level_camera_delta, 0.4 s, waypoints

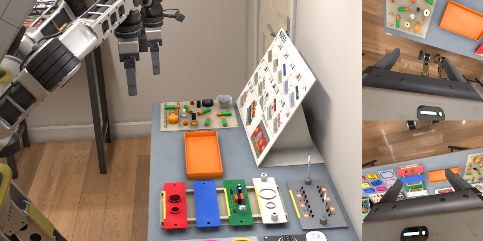R -149 596 1342, 0 100 0, -9 0 100, 110. L -109 683 1663, 0 100 0, 9 0 -100, 110. Base. Camera 912, -2 47 88, 100 5 0

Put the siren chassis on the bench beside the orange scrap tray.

R503502500500500500500 L503502500500500500500 B585500499
